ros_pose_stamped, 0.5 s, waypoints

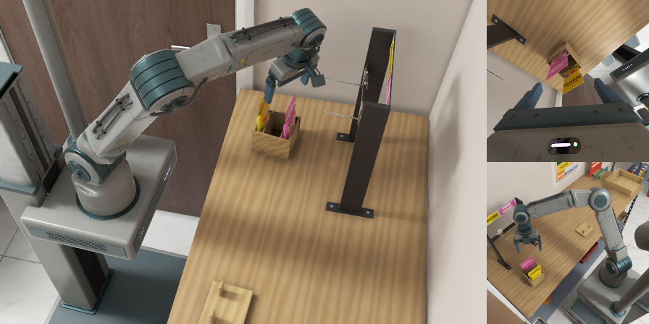R 462 277 265, -16 15 -98, -65 -76 -1, 104. Base. Camera 612 -734 1256, -15 60 -78, 97 25 0
pose: {position: {x: 0.4625, y: 0.2767, z: 0.2652}, orientation: {x: -0.932, y: 0.345, z: 0.102, w: 0.045}}
gripper: {position: 0.1036}
base: {forward: 0.0000, left: 0.0000, turn_left: 0.000}

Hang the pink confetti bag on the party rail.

pose: {position: {x: 0.4843, y: 0.3095, z: 0.2410}, orientation: {x: -0.992, y: 0.061, z: 0.109, w: 0.007}}
gripper: {position: 0.1066}
